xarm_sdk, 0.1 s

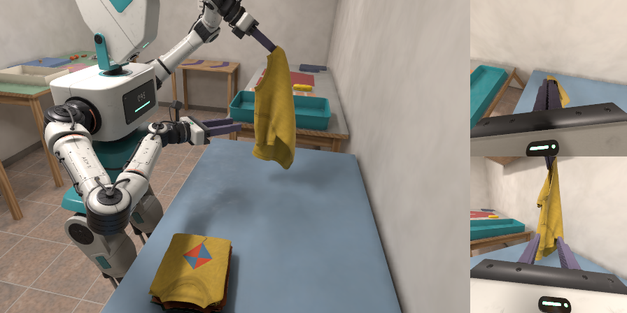R 446 47 297, 73 68 -6, 69 -73 0, 44. L 556 186 513, 74 27 -62, 36 -93 3, 2. Base. Camera 639 -863 691, -17 86 -49, 98 21 3
right.set_servo_cartesian([446.4, 46.8, 296.8, 177.4, -86.6, 45.8])
right.set_gripper_position(292)
left.set_servo_cartesian([556.3, 185.9, 512.7, 177.6, -51.9, 23.1])
left.set_gripper_position(16)
base.move(0.0, 0.0, 0.0)

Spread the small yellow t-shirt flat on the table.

right.set_servo_cartesian([436.2, 69.9, 303.1, 195.0, -89.8, 27.3])
left.set_servo_cartesian([556.4, 186.1, 513.1, 177.6, -52.0, 23.2])
left.set_gripper_position(3)
